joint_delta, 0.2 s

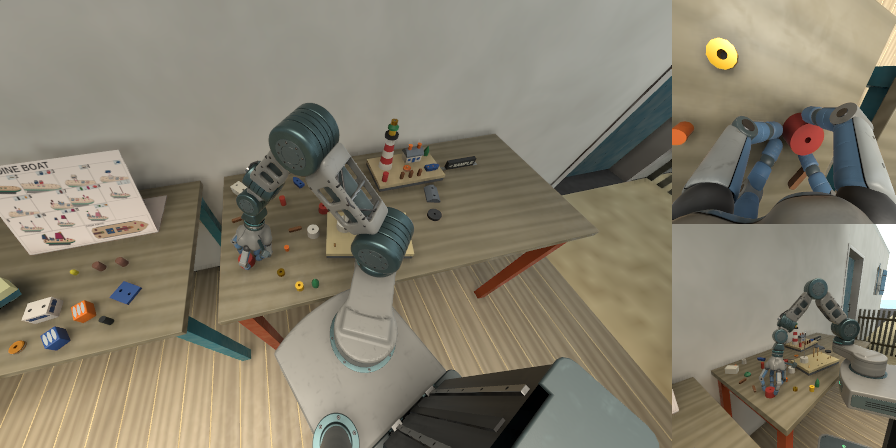R joints 49 -76 34 115 -14 21 -6, 483 124 22, 3 28 -96, 77 61 20, 39, tips 0 -16 158, 45 0 159, 0 43 159, -16 0 157. Torso joints 592. Base. Head -35 54. Camera -1 121 754, 48 -34 -81, -58 -82 0

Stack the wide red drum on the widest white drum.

R499500489502501510503485t500500500i491500499m500491498r499500500 B500500500
